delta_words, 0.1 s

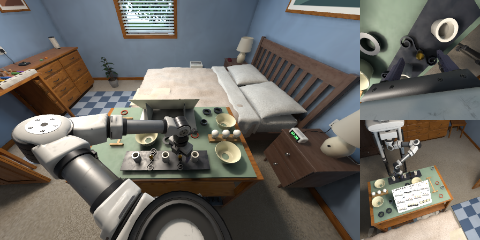R 1 575 317, -1 100 0, 77 1 -64, 83. Base. Head 0 45. Camera 659, 0 71 71, 100 0 0

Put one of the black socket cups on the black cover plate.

R up 36 tipaway 0
